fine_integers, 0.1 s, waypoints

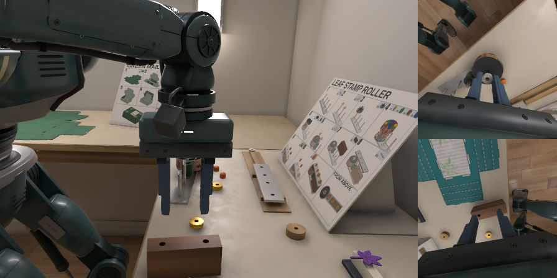R 400 -311 130, 0 0 -100, -100 -6 0, 40. L 399 116 92, 1 -1 -100, 79 62 0, 21. Base. Camera 410 -676 328, 5 96 -28, 100 -4 3
39970,-31131,13007,22862,-21519,-35,4034,39867,11594,9241,13725,28168,-61,2122,0,0,0

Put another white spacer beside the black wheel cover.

40037,-31075,12946,22832,-21509,102,4034,40066,11586,8641,13825,28123,-51,1889,68,23,-8
